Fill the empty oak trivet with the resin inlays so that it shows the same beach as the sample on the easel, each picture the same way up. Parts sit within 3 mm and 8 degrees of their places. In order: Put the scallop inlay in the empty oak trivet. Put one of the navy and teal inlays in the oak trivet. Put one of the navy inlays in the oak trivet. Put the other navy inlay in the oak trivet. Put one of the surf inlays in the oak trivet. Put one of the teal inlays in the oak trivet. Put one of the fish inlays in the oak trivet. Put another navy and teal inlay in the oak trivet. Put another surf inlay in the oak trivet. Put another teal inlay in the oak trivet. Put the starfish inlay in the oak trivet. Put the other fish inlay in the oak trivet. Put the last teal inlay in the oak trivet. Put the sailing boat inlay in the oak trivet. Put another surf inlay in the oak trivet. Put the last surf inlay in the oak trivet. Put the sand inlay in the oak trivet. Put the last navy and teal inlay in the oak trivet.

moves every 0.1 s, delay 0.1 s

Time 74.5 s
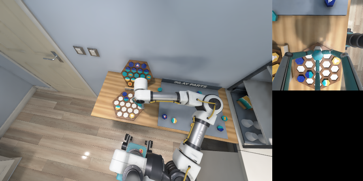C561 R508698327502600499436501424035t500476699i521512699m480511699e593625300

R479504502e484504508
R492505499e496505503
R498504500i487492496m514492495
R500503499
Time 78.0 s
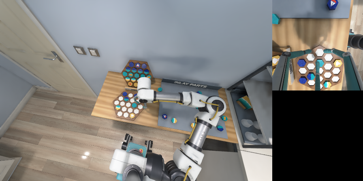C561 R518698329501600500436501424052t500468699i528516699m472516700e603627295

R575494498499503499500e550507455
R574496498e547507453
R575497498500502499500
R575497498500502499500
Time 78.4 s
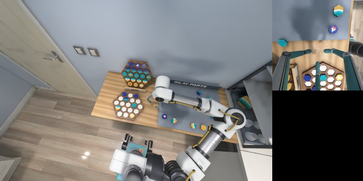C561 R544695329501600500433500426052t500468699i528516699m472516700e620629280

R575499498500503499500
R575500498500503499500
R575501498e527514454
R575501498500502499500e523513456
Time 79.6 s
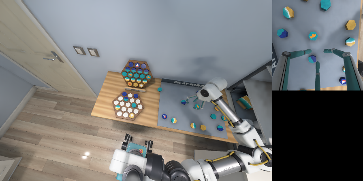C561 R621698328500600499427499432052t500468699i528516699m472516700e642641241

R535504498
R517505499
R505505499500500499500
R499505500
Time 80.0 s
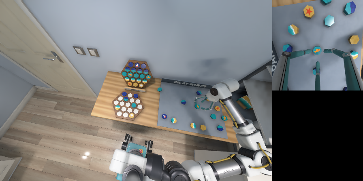C561 R635700328500600500426500433052t500468699i528516699m472516700e643643238

hold
R498501499
hold
R499499499
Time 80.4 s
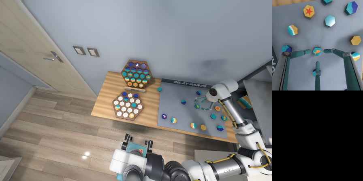C561 R635702328500600499426500433052t500468699i528516699m472516700e643644238

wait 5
R498498499
hold
hold
R499508500
R499518500501500500500e501503497
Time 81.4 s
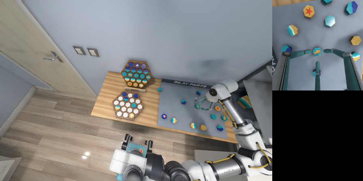C561 R636702328500600500426500433052t500468699i528516699m472516700e643644238

R499524500
R499521499t500502500i498499500m503498500
R498514499t500504500i496498500m505497500
R498509499t500504500i496498500
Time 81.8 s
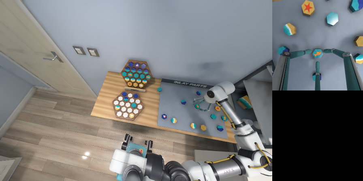C561 R636709328500600500426500433049t500469699i527516699m474515700e644645236

Rt500504500i496498500m505497500
R499502499t500504500i496498500m505497500
Rt500504500i496498500m505497500
R499499499t500504500i501500500m501500500
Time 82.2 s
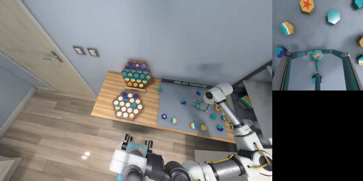C561 R635711328500600500426500433038t500474699i522513699m479512700e644646236

Rt500503499i496497499m505497498
Rt500507498i490494497m511494496
R499496499t500510497i484491495m515490495
R499491499m514491495
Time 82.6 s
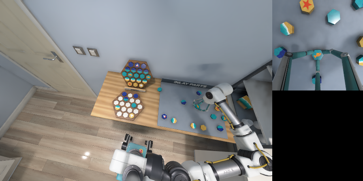C561 R635711328500600500426500433036t500475699i522512699m480512699e644646236

R494481499500499500500i486493496
R485471499500498500500
R469466500500493500500
R450467499500488500500
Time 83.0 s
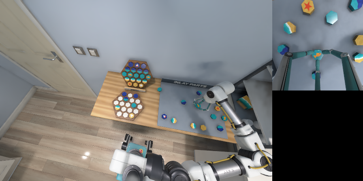C561 R633705328500600500427500432035t500476699i521512699m480511699e643645237

R434472499500482500500e496488514
R425479498500480500500e495488517
R423484498500479500500e493488522
R422489497499480500500e491489527
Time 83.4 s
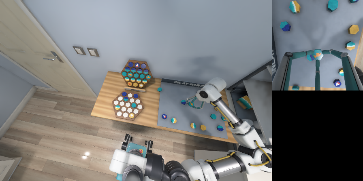C561 R612696328500600501442501419035t500476699i521513699m480511699e642641241

R422492498499480500500
R421494498500480500500
R421496498500479501500
R421497497500479501500e482490538
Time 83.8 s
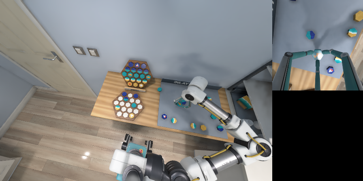C561 R583694327501600501465501406035t500476699i521513699m480511699e637636255

R421498497500479501500e479489540
R421499497500480501500e474489543
R421501498500480501500e471491545
R422502498500480500500e466492547
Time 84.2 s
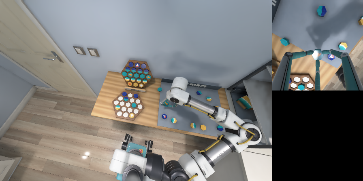C561 R560694327501600501486501401035t500476699i521513699m480511699e631633267

R422503498500479500500m514493496e462495548
R421503497500479500500e458494547
R422504497500479501500e453498546
R423504498500479501500e451498543
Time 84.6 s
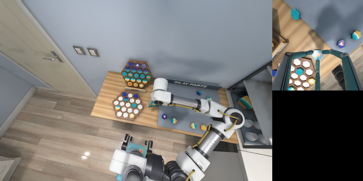C561 R534695325501600501510501401035t500476699i521513699m480512699e617629283

R431505498500481501500e454501537
R444505498500485500500e460501529
R462504498500490501500e474503518
R480504498
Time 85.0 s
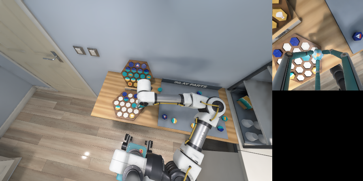C561 R513697325501600500531500405035t500476699i521513699m480512699e601628296

R493505499
R499504499
R500504499
R499502499
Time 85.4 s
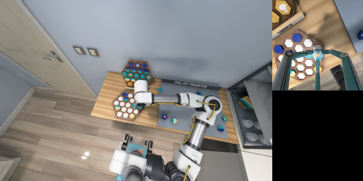C561 R510698324500600501533501406035t500476699i521513699m480512699e598629298

hold
hold
R499500499
hold
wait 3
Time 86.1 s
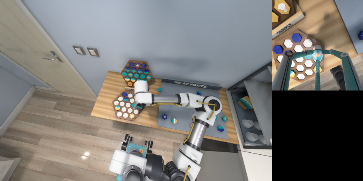C561 R510699324500600501533501406035t500476699i521513699m480512699e598629298

R498500499
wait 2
R501513503501499499500
R503524506501498499500
R503527506
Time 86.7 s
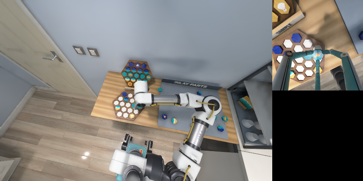C561 R510703325501600501534501406035t500476699i521513699m480512699e598632299

R501520504t500507498i488494496m512494496
R500513500t500506498i490496497m510495497
R499509499t500504499i492497498m507496498
R499506499t500502500i497499500m503499500
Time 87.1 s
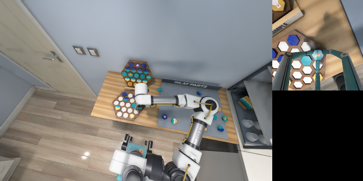C561 R511708326501600501535501406036t500476699i522513699m480512699e598635300

Rt500499500i501500500m500501500
Rt500499500i501500500m499501500
R499500499t500498500i501501500
Rt500498500i502501500m498501500
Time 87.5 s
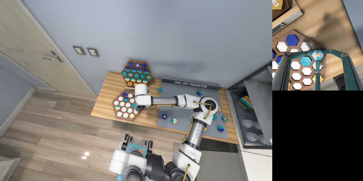C561 R511710326501600501535501406039t500474699i523514699m479513700e598636300

Rt500498500
Rt500499500i501500500m498501500
Rm498501500
R499496499
R499491499m498501500
R501484500500502500500m497502500e502489496
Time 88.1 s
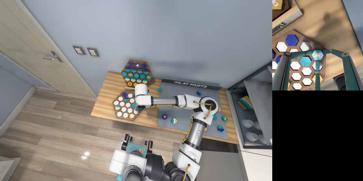C561 R511709326500600501535501406043t500472699i525514699m477514699e599636299

R504477500500505500500m498501500
R514473501500514500500t500496500i503502500m496502500
R527471502500526500500
R539474504500536500500
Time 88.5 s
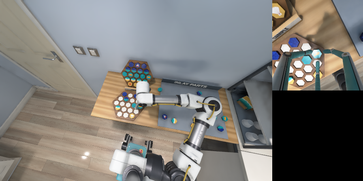C561 R514703326500600501526501403049t500469699i526515700m473516699e600632298

R548478505500541500500
R552484505500543500500e537490467
R554489505500543500500e536492466
R555492505500543500500
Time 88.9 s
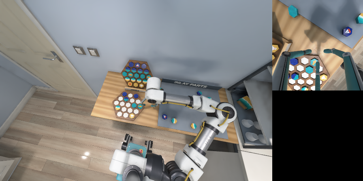C561 R530696328500600501479501402052t500468699i528516700m472516699e611628289

R555495505499543500500
R556496505499543500500
R556498505499542499500
R556499505500542499500e525503467
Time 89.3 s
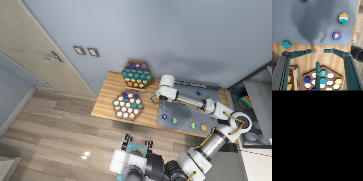C561 R549695331500600500434500425052t500468699i528516700m472516699e621628278

R555500506500542499500e523504468
R555501506500543499500e521505469
R555501506500543499500e518505472
R556502505500543499500e517505472
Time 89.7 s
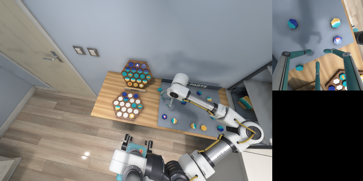C561 R568695333500600500406500465052t500468699i528516700m472516699e629628267

R556503505500543500500
R555504505500543500500
R555506505500543500500
R553505506500542499500
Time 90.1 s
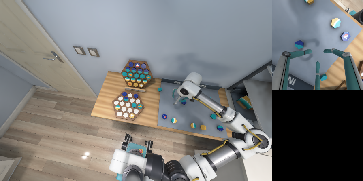C561 R587697336499600499401499515052t500468699i528516700m472516699e635631259

R550505505500542499500e508506483
R543504504500539499500e506504487
R533504503500532499500e504503492
R521504502500522499500e503504494
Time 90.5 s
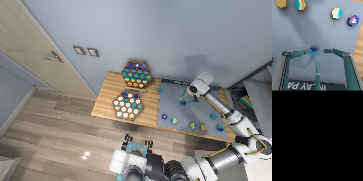C561 R605699337499600499422500563052t500468699i528516700m472516699e637633252

R510505500500512499500
R503505500
R499504500
R498503500
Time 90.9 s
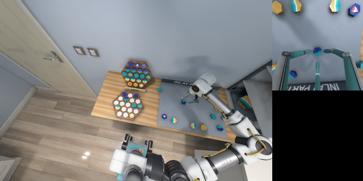C561 R608701338500600499429500571052t500468699i528516700m472516699e638634252

hold
R499500499
hold
R499499499
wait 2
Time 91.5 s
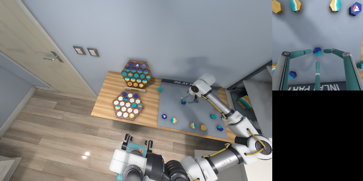C561 R608702338500600499429500571052t500468699i528516700m472516699e638635252

R499509499
R499519498501500500500
R499524498
R499521498t500502501i498498500m502499500
R499514499t500504501i496497500m504497500
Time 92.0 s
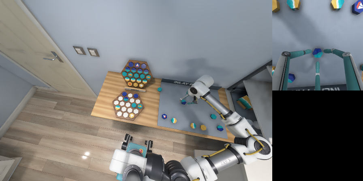C561 R608708338500600500429500571052t500468699i528516700m472516699e639638251

R499510499t500504500i496497500
Rt500506500i495498500m504498500
Rt500506500i496498500m504498500
Rt500505500i496498500m504498500
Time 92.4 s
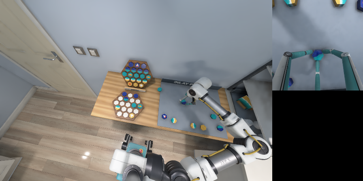C561 R608712338500600500429500571041t500473700i523513699m476514699e639639251

Rt500501500i499499500m501499500
Rt500505498i493496498m506496498
Rt500510497i488493496m512493496
R498496499t500512496i485492495m514492495
R498491499t500511497
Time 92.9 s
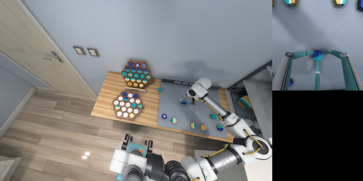C561 R608712338500600500429500571036t500477699i521512699m478513699e639639251

R495482500500498500500
R490474500500495500500m514492496e498489503
R478470501500486500500e495487508
R462469501500474499500e492486513
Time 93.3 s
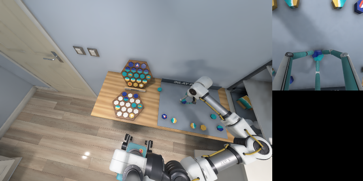C561 R606706338500600500427500568035t500478699i521512699m478513699e638636252

R448473502500464500500e489487520
R439479502500459500500e486486525
R435485502499458500500
R434489502500457500500
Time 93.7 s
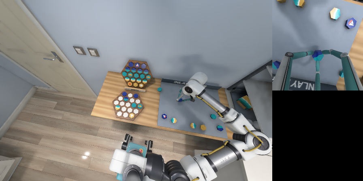C561 R593699339500600500408500540035t500478699i521512699m478513699e635632258

R433492502500457500500
R434495502500457500500
R433496502500458500500e476496535
R433497502500458501500e474496535
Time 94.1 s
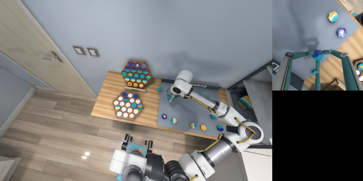C561 R568695339501600500401501484035t500478699i521512699m478513699e626628272

R433499502500458501500e472497535
R434500502500458501500e470499535
R434501502500458500500e467501536
R433501502500457500500e464502536
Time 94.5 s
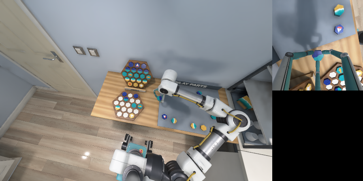C561 R549695340500600500417500444035t500478699i521512699m478513699e618627281

R433502502500457500500e460503536
R433503502500457501500e458504534
R434503502500458501500
R434503502500458501500
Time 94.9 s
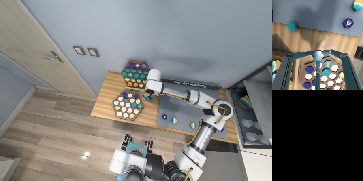C561 R527696340501600500454500411035t500478699i521512699m478513699e604627293

R435505501500458500500
R437506502500457500500
R445506502500461501500e457508521
R456504501500468501500
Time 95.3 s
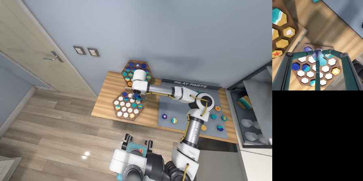C561 R506698342501600499502499400035t500478699i521512699m478513699e588630304

R471504500500478501500
R485504500
R494505499
R498504499501499500500t500509498i486491495
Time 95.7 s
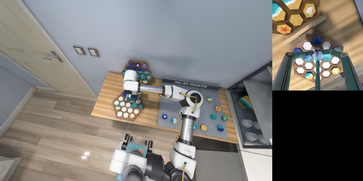C561 R494700342500600499533499406035t500478699i521512699m478513699e579632308

R499503499
R499502499
hold
R499501499
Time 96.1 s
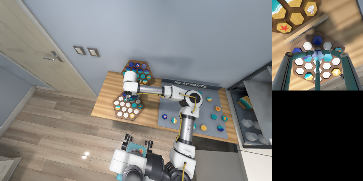C561 R494701342500600500534500406035t500477699i521512699m478513699e579633308

hold
hold
hold
R499511499
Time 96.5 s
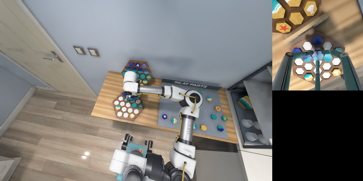C561 R494702342500600500533500406035t500477699i521512699m478513699e579633308

R498521499501499500500
R499524500
R499518500
R499510500
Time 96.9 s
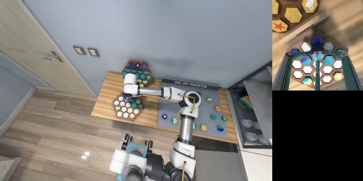C561 R494708342500600500534500406035t500477699i521512699m478513699e579636309

R499506499t500507498i489494497m511495497
R499503499t500502499i496498499m504498499
R499502499t500499500i501500500m499500500
Rt500499500i501501500m499501500
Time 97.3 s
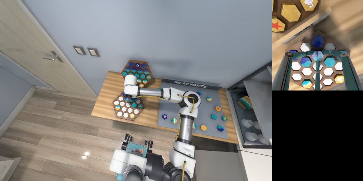C561 R494710342500600500534500406036t500476699i521512699m478513699e579638309

Rt500498500i501501500m499501500
Rt500498500i502501500m498501500
Rt500498500i503502500m497502500
Rm497502500
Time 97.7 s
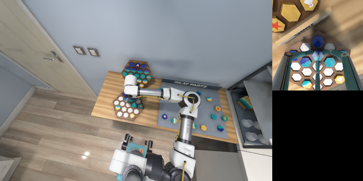C561 R494711342500600500534500406040t500474699i523513699m477514699e580638309

Rt500499500i503502500m497502500
R499496499
R499491499
R504482500500501499500t500499500i501500500
R514473501500503499500i500500501m501499500
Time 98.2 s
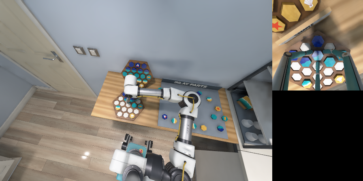C561 R494710342500600500534500406046t500472699i526515699m474515699e580638309

R531469503500507500500t500493500i505503500m496502500e526483487
R551470505500513500500e541484480
R566476506500517500500t500495500i504502500m496502501e550490475
R574482507500519500500e553494471
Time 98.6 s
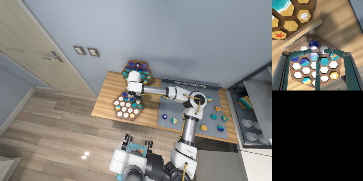C561 R503701343501600501528500404055t500466699i529517699m471517699e587632305

R576487508500520500500e552499469
R576490508500520500500e550501467
R577493508500520499500e546501466
R577495508500520499500
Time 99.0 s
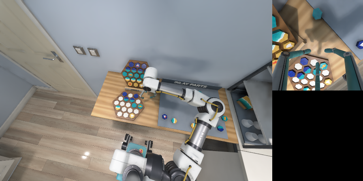C561 R531695346500600501502501400058t500465699i531518699m469518700e608631292

R577496508500521499500
R577497508500521500500
R577498508500521500500e531506468
R577499508500520499500e528507469
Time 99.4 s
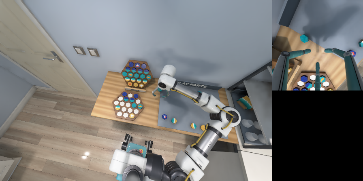C561 R558694350500600501478501402058t500465699i531518699m469518700e621633281

R577499508500520499500e524505471
R577501507500520499500e521507474
R577502508500520499500e518506476
R577501508500520499500
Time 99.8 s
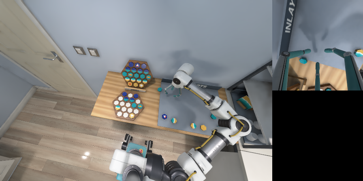C561 R581695353500600500458500409058t500465699i531518699m469518700e627634274

R577501508500520499500
R577502507500520499500
R577504508500520499500e506506491
R578504508500521499500e503505495
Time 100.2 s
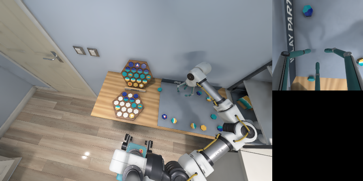C561 R610696356500600500436500423058t500465699i531518699m469518700e631637267

R577504508500521499500e499503502
R576504507500520499500e496504508
R567504506500518499500e493503511
R554503505501515499500
